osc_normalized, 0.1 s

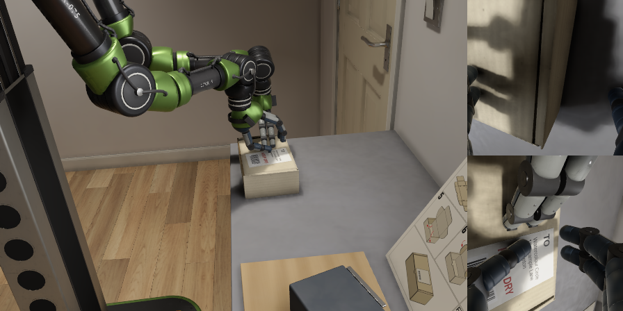R 507 126 878, 61 8 -79, 78 10 61, 29, tips 0 -23 145, 12 23 147, -12 23 146. L 499 224 834, 0 -37 -93, 3 93 -37, 126, tips 0 75 145, 12 -74 146, -12 -75 146. Base. Camera 352 -941 1423, 4 88 -47, 99 -9 -9

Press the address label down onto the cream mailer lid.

[0.048, -0.035, -0.001, 0.000, 0.000, 0.000, 0.33, 0.000, 0.000, 0.000, 0.000, 0.000, 0.000, 0.000, 0.000, 0.000, 0.000, 0.000, 0.000, 0.000, 0.000, 0.000, -0.87, 0.000, 0.000, 0.000, 0.000, 0.011, 0.000, 0.000, 0.000, 0.000, 0.000, 0.000, 0.000]
